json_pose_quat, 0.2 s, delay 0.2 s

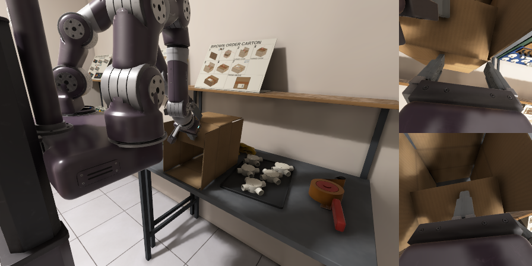R 411 -44 195, 67 29 -69, -27 95 14, 0. L 461 16 273, 68 -2 -73, -1 100 -4, 94. Base. Camera -171 -558 456, 74 60 -30, 64 -77 2
{"right": {"position": [0.411, -0.044, 0.195], "rotation": [0.378, -0.099, 0.913, 0.118], "gripper": 0.000}, "left": {"position": [0.461, 0.016, 0.273], "rotation": [0.368, -0.012, 0.930, -0.015], "gripper": 0.094}, "base": [0.000, 0.000, 0.000]}

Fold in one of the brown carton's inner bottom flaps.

{"right": {"position": [0.434, -0.044, 0.189], "rotation": [0.373, -0.098, 0.916, 0.116]}, "left": {"position": [0.461, 0.018, 0.264], "rotation": [0.358, -0.006, 0.934, -0.012]}}
